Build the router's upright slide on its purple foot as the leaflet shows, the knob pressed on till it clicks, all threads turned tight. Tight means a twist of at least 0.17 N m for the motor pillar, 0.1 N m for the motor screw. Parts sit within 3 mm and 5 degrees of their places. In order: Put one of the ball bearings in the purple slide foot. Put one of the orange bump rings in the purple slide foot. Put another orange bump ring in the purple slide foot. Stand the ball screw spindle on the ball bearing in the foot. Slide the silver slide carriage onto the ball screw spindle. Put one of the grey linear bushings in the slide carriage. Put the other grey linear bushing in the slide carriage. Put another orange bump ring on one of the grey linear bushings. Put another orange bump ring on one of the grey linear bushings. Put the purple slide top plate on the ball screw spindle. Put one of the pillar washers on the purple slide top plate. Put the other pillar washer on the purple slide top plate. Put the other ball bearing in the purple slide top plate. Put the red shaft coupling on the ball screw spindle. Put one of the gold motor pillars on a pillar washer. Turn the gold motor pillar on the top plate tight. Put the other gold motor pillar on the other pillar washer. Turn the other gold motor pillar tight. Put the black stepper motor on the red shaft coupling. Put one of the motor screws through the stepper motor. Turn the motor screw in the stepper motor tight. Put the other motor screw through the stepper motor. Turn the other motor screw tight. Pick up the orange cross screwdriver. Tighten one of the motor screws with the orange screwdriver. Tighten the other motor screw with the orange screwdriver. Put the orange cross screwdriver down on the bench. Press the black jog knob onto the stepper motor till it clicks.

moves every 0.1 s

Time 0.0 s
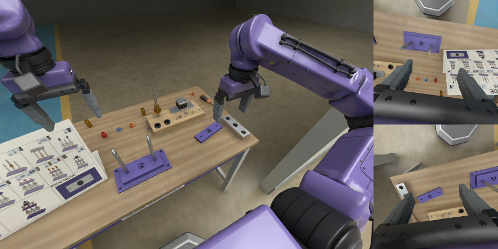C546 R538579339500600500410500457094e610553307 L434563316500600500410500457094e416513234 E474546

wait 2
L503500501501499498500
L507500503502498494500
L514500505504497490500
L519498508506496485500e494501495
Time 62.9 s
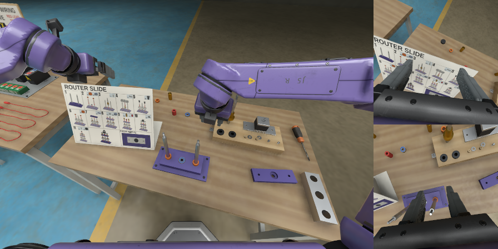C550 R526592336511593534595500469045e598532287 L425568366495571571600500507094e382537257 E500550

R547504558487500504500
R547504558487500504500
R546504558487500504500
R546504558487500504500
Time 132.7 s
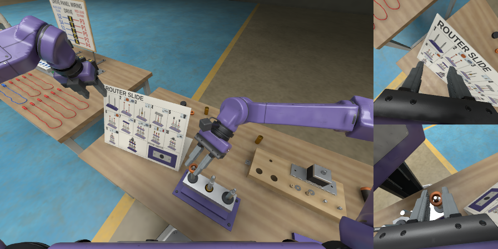C550 R506607296442564449434500575027e611550288 L420583358494594534598500518051e384539266 E500550

R500513499
R500513500
R500520500
R500528500
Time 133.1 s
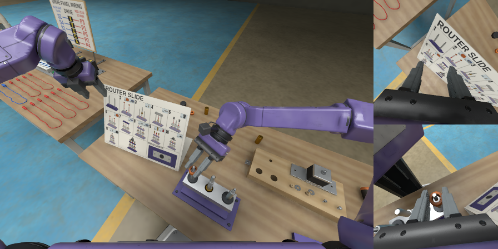C550 R506611296442564449434500575027e611551289 L420583358494594534598500518051e384539266 E500550

R500535500
R500536500
R500531500e496509507
R500524499
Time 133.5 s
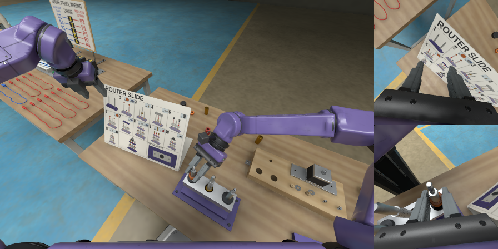C550 R506621296442564449434500575027e610556291 L420583358494594534598500518051e384539266 E500550

R500514500
hold
hold
hold
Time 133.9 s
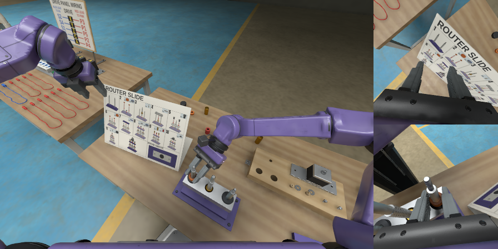C550 R506624296442564449434500575027e609556292 L420583358494594534598500518051e384539266 E500550

R500501500500500499515
hold
hold
hold
R501499500
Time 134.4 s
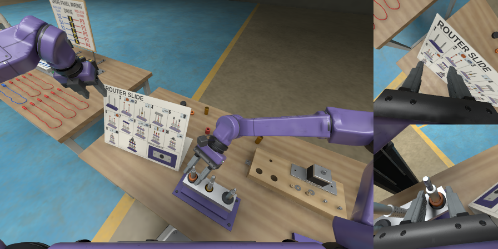C550 R506624296442564449434501575042e609556292 L420583358494594534598500518051e384539266 E500550

R505495504
R510491509500501500510
R516489517500503500500
R522490526500507500500
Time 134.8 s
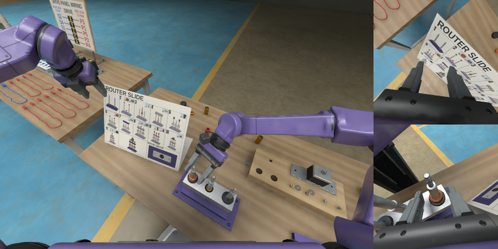C550 R509622298442564450435501576052e610556291 L420583358494594534598500518051e384539266 E500550

R527496536500513500500
R531503544500519500500
R534509550500523500500
R536512553500525500500
